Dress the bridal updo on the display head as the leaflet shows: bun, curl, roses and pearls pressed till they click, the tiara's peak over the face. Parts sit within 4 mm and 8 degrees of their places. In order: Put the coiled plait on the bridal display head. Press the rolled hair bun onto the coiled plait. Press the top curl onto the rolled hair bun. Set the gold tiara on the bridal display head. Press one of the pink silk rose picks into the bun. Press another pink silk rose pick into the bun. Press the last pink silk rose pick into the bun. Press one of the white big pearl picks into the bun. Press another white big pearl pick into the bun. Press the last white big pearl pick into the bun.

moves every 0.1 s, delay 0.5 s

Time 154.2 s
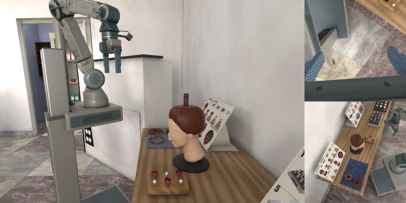C511 R455506435500600500559500420110e384423482

hold
R503500509
R507499523
R511500539
R515501550
R517504556
R518507557
R517510557
R517514557
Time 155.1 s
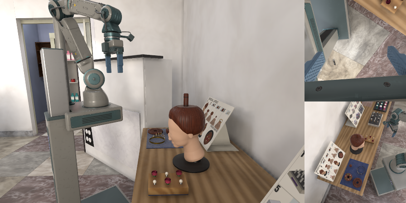C511 R458506443500600500559500419110e382424483

R517518556
R517521554
R517525553
R516528552
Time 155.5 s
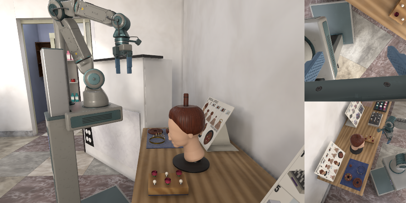C511 R464507462500600500559500419110e382424484

R516532550
R515535548
R514538546
R514541544
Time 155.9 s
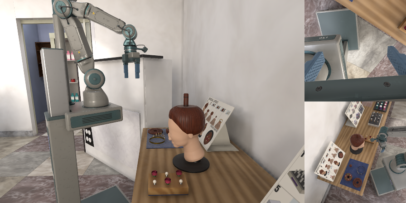C511 R471515484500600500559500419110e388422486

R513543542
R512546539
R511547537
R511549535501499500500
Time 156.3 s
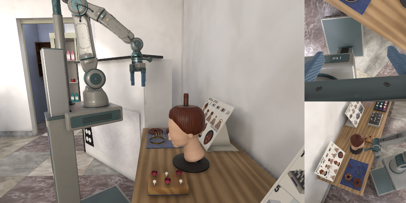C511 R477528503500600500559500419110e404418491

R511550535
R511550534501500500500
R510550534
R510550533
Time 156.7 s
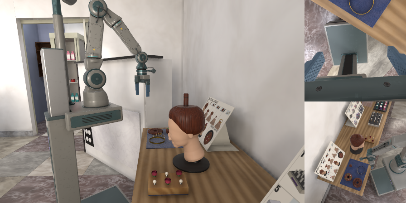C511 R482547521500600499559500419110e430419507

R510551533
R510550533
R510550533
R510550533
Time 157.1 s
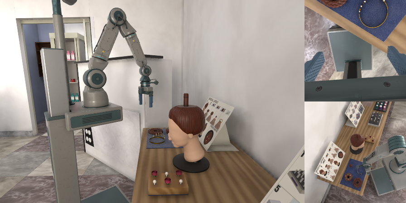C511 R487567534499600499559500419110e452429523

R510550533
R510549532501500500500
R507545526
R505539516
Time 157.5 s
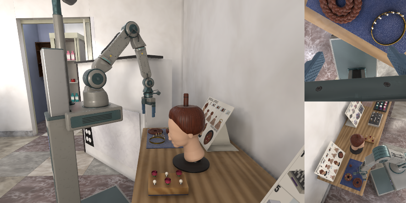C511 R490585545499600499559500420110e464440534

R502526507
R501512502
hold
hold
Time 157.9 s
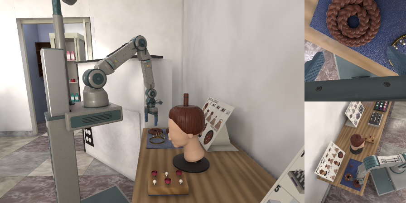C511 R495605558499600499560500420110e475458547

R497502494500504500500
R495506489500507500500
R495512490500507500500
R499516495
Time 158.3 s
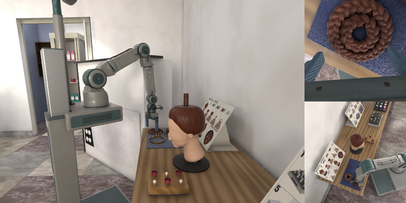C511 R495614561500600500560500420110e480469552

R503516500
R505513502
R504507503
hold
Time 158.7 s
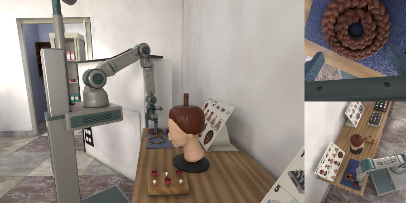C511 R494615558500600500555500416110e481469551

hold
hold
R500499499500501500488
hold
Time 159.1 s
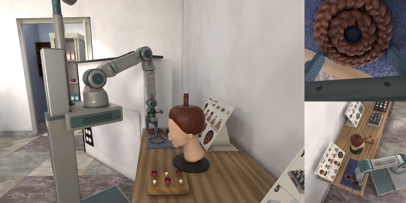C511 R495621558500600500553500415110e484476551

R500500500
hold
hold
hold
R500488499
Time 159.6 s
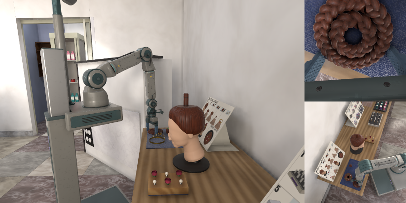C511 R495621559500600500553500415106e484475551

R501475499
R503459495
R505450489500502500500
R509445483500504500500
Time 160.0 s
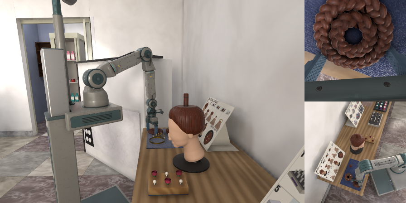C511 R495621559500600500553500415106e484476551

R511445478500505500500
R513446476499505500500
R513446475499505500500
R513446476500505500500
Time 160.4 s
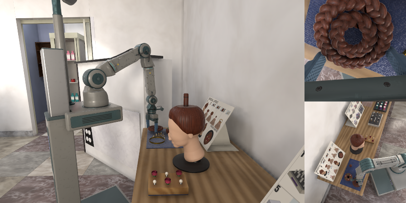C511 R496610557500600500552500415106e479462547

R512446475500505500500e470467476
R514447473499505500500
R514449472499506500500
R516450470499506500500
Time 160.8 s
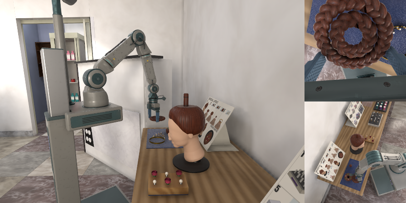C511 R500588549500600500546500411106e469445537

R517452467500506501500
R519454465500506500500
R520457463500506500500
R520459461499506500500
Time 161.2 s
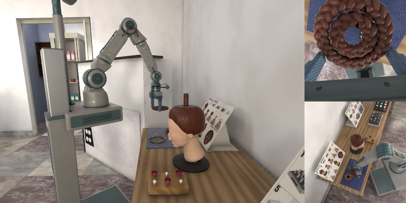C511 R505569540500600500540500409106e460435529

R521462459499506500500
R523465456500506500500
R524468454500506500500
R525472452500507500500
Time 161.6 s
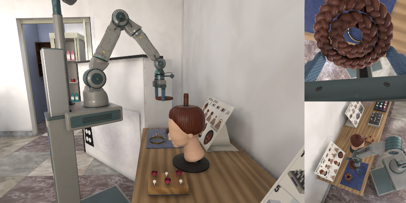C511 R511549527500600500532500405106e451427519

R525476451500507500500
R526480450500506500500
R527483449499506500500
R527487448499506500500
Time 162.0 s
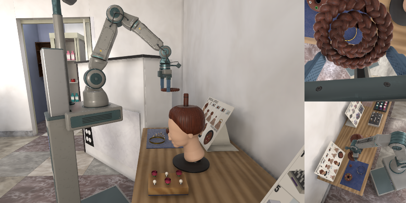C511 R519534511500600500524500403106e447424512

R528490447500506500500
R528494446500506499500
R527496448500506499500
R523499456500505499500
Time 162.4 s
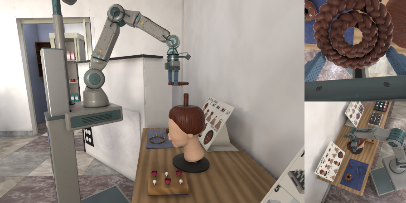C511 R530522488500600500515500401106e454427506

R518500466500503500500
R510501481
R503500493
hold
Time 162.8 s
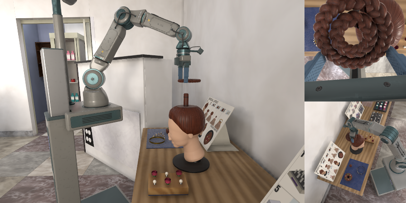C511 R540519469499600500507500400106e463431501

hold
hold
R488505498
R474510496
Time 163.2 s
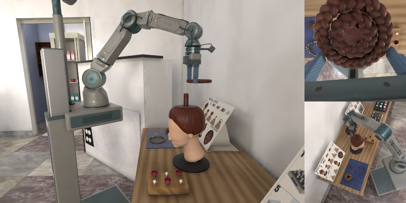C511 R547519455499600500502500400106e472438495

R463514495500501499500
R462517494
R472520496
R485520497
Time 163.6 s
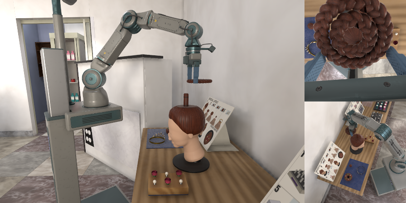C511 R547519455500600500502500400106e472437495

R496517500
R500515500
R500518500
R500525500
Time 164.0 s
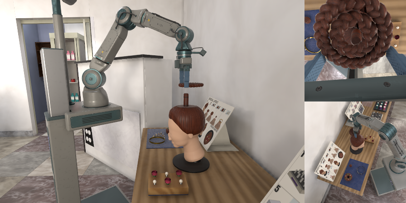C511 R533525453501600500501500400106e463431495

R500530500e514510501
R501529500
R500523500
R500516500
